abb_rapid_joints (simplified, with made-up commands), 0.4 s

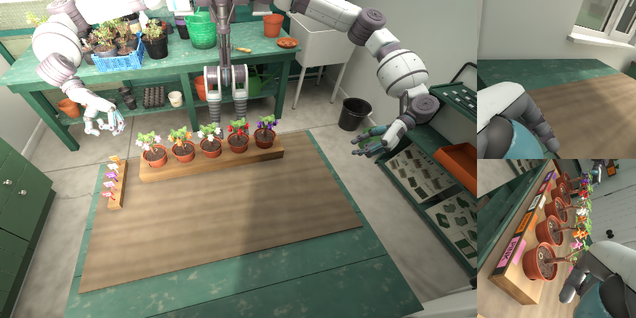R joints 33 80 -30 105 109 -46 -89, 621 -460 187, 56 -6 -83, 10 100 -1, 27, tips 24 25 135, 25 90 136, 9 54 91. L joints 68 63 -74 59 147 -65 -33, 688 486 110, -26 -71 -65, -94 34 0, 21, tips 21 -29 154, 22 -87 155, 9 -54 93. Torso joints 560. Base. Camera 1236 -17 733, -64 4 -76, 8 100 -1
T_ROB_R: MoveAbsJ [32.6,80.4,-29.9,105.4,108.5,-45.8,-88.9], v10, fine, tool0;
T_ROB_R: g_MoveTo 27.3;
T_ROB_R: Set_thumb [23.8,24.7,135.4];
T_ROB_R: Set_index [24.6,90.5,136.2];
T_ROB_R: Set_middle [8.6,54.2,91.0];
T_ROB_L: MoveAbsJ [67.7,63.1,-74.0,59.0,147.4,-64.8,-32.7], v10, fine, tool0;
T_ROB_L: g_MoveTo 21.4;
T_ROB_L: Set_thumb [20.8,-28.8,153.5];
T_ROB_L: Set_index [22.2,-87.2,154.9];
T_ROB_L: Set_middle [8.8,-54.0,93.2];
Set_torso [559.8];
Set_base [0.0,0.0,0.0];

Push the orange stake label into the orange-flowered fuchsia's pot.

T_ROB_R: MoveAbsJ [12.9,80.2,-21.0,101.7,135.7,-35.1,-137.2], v200, fine, tool0;
T_ROB_R: g_MoveTo 26.8;
T_ROB_R: Set_thumb [23.9,25.6,133.8];
T_ROB_R: Set_index [24.0,91.4,135.3];
T_ROB_R: Set_middle [8.9,54.2,93.2];
T_ROB_L: MoveAbsJ [67.8,63.1,-74.0,59.1,147.3,-64.8,-32.7], v10, fine, tool0;
T_ROB_L: g_MoveTo 21.1;
T_ROB_L: Set_thumb [20.9,-28.7,153.5];
T_ROB_L: Set_index [21.9,-87.3,154.8];
T_ROB_L: Set_middle [8.8,-54.0,92.8];
Set_base [0.0,-0.1,0.0];
